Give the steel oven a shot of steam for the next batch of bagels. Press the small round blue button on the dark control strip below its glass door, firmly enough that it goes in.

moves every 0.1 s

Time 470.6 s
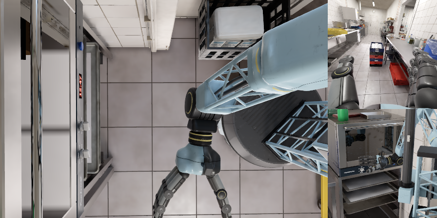C593 R527677183490507401401495509152t500408676i530590678m500590678r470590678e567563270

hold
R497503507501502499500
R491507517502506497500
R485513530504511496500
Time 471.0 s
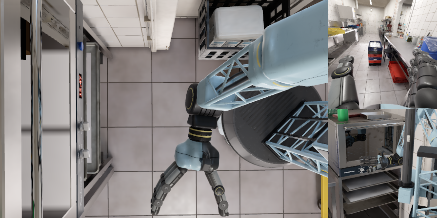C593 R525679186487509401401496513152t500408676i530590678m500590678r470590678e568563272

R480517538506514494500
R477520543507516494500e505498512
R476520544507517493500e505498510
R476521544507517493500e505498509
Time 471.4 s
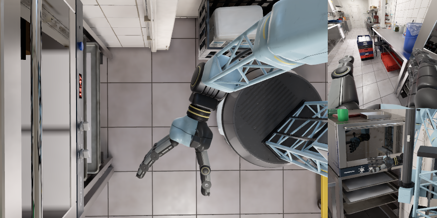C593 R514688204466520408407504535152t500408676i530590678m500590678r470590678e569563277

R475520545507517493500e505498509
R475520544507517493500e504498507
R475520544507517493500e503498506
R476520543507517493500e502499504
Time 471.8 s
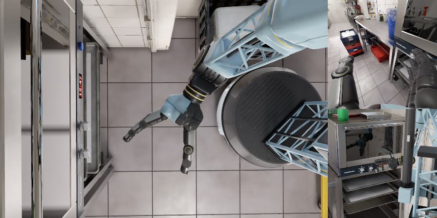C593 R504696222449532420418508556152t500408676i530590678m500590678r470590678e571563281

R476520544507518494500e502499502
R475520544507518494500
R475520543507517493500
R474520544507517493500
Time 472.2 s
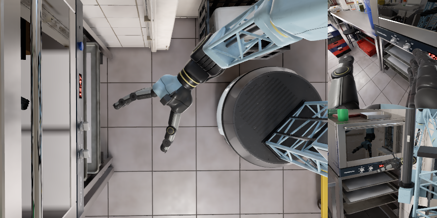C593 R493705240436543437434510574152t500408676i530590678m500590678r470590678e571563282

R475520543508517493500
R475520543508517493500
R474520542508518493500
R474521543507518493500
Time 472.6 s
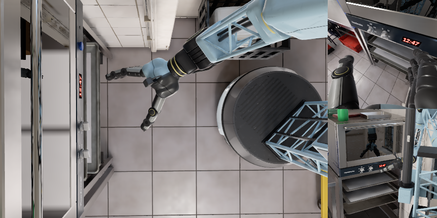C593 R483713258428555458453507588152t500408676i530590678m500590678r470590678e570565281

R474521542507517493500
R476520541507516493500
R477517537507515494500
R482514529506513495500
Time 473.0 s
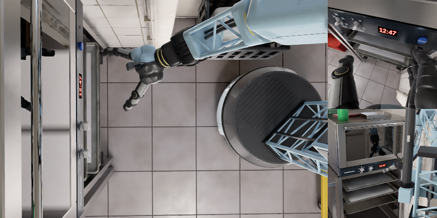C593 R473721275427564477473503596152t500408676i530590678m500590678r470590678e566569279

R486510521505510497500
R491506513503506498500
R495503507502503499500
hold
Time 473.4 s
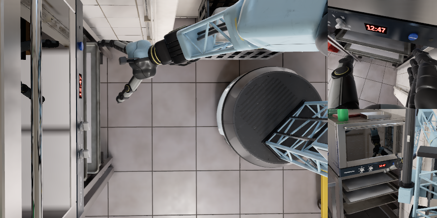C593 R470724280427567485480501598152t500408676i530590678m500590678r470590678e564571276

R499500500501501500500
hold
R500500500
hold
R499500500
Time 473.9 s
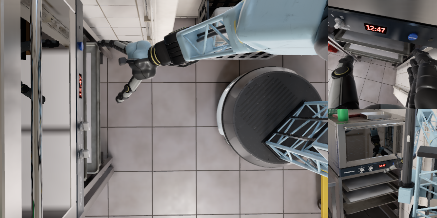C593 R470724280427567486481500598152t500408676i530590678m500590678r470590678e563571274

R493503499
R487506498
R481508498
R479506498
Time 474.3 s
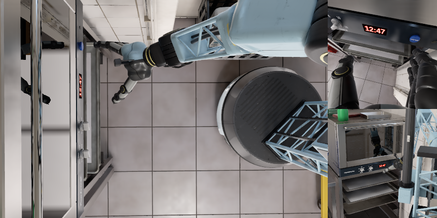C593 R465726279427567486481500598152t500408676i530590678m500590678r470590678e562574274

R480503499
R484502499
R487501500
R489499500
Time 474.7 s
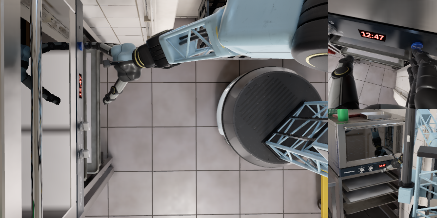C593 R458727278427567486481500598152t500408676i530590678m500590678r470590678e560577274

R490499501
R492500500
hold
R495500499
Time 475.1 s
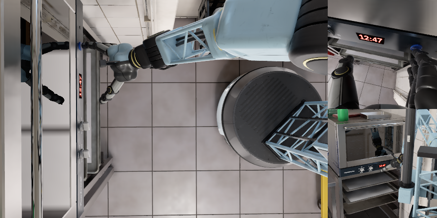C593 R456727279427567487482500598152t500408676i530589678m500590678r470590678e559578273

hold
hold
R509500500i500502500
R524499500i500502499
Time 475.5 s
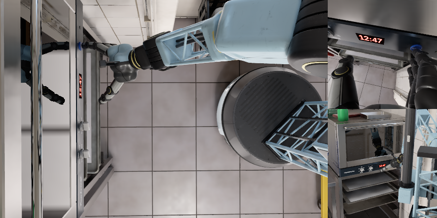C593 R456727278426567487483500599152t500408676i530590678m500590678r470590678e559578272

R543496501
R551490501e514476504
R550487500i500499500
R542487500
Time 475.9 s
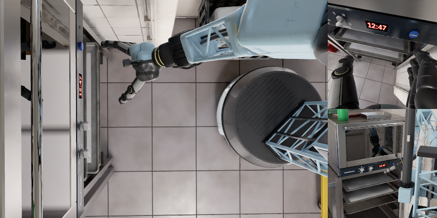C593 R475724279427567486481500598152t500407676i530591678m500590678r470590678e564569273

R529490500
R517492499
R507496500
hold
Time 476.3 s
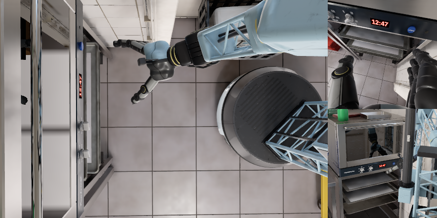C593 R483720279427567486481500598152t500407676i530590678m500590678r470590678e567564273

hold
R500500500
hold
hold
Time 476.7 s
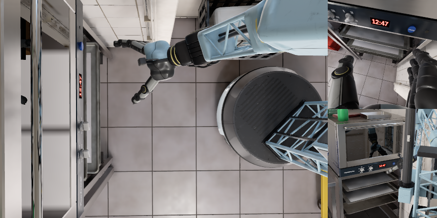C593 R483720279427567486481500598152t500407676i530590678m500590678r470590678e567564273

hold
hold
hold
hold
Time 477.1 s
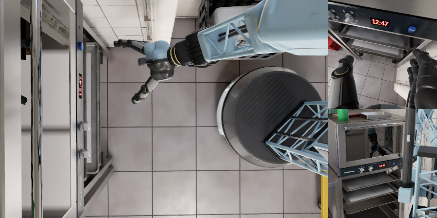C593 R483720279427567486481500598152t500407676i530590678m500590678r470590678e567564273

done
